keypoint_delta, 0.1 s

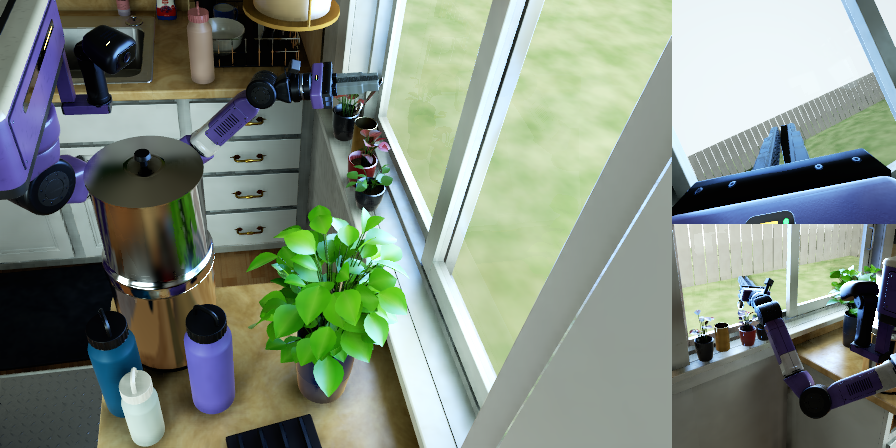R 148 688 1213, 98 -20 -5, -1 20 -98, 15. Camera 982, 6 69 72, 100 -9 0

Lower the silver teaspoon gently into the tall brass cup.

R499524513488473517495467531
